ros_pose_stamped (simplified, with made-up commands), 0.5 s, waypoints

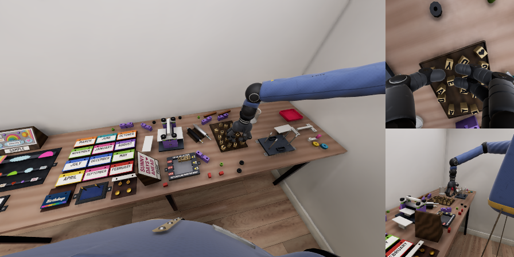R 694 -185 72, 0 -1 -100, 0 100 -1, 16, tips 0 -20 158, 15 19 160, -15 19 160. Base. Camera 135 8 762, 66 12 -74, 18 -98 0
pose: {position: {x: 0.6935, y: -0.1847, z: 0.0716}, orientation: {x: -0.002, y: 1.000, z: -0.004, w: 0.002}}
gripper: {position: 0.0164}
thumb: {thumb_x: 0.0000, thumb_y: -0.0201, thumb_z: 0.1583}
index: {index_x: 0.0152, index_y: 0.0190, index_z: 0.1602}
middle: {middle_x: -0.0152, middle_y: 0.0185, middle_z: 0.1601}
base: {forward: 0.0000, left: 0.0000, turn_left: 0.000}

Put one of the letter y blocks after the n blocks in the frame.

pose: {position: {x: 0.6949, y: -0.1873, z: 0.0551}, orientation: {x: 0.010, y: 1.000, z: -0.003, w: 0.001}}
gripper: {position: 0.0173}
thumb: {thumb_x: 0.0000, thumb_y: -0.0206, thumb_z: 0.1583}
index: {index_x: 0.0152, index_y: 0.0196, index_z: 0.1602}
middle: {middle_x: -0.0152, middle_y: 0.0191, middle_z: 0.1600}
